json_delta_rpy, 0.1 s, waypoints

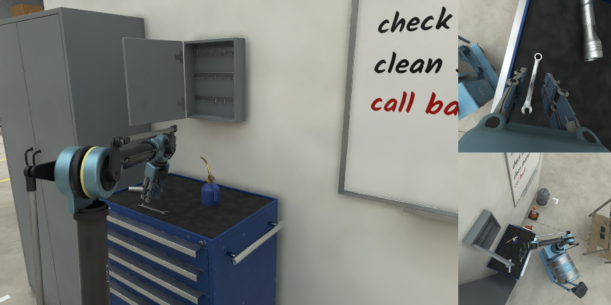R 349 626 69, -27 25 -93, 68 73 0, 39. Camera 483 -720 577, 14 96 -25, 99 -15 -1

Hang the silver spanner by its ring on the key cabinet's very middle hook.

{"arm": {"position": {"x": -6.0, "y": 5.5, "z": -33.6}, "rotation": {"roll": -0.1, "pitch": -0.3, "yaw": -0.2}, "grip": 0.30}}
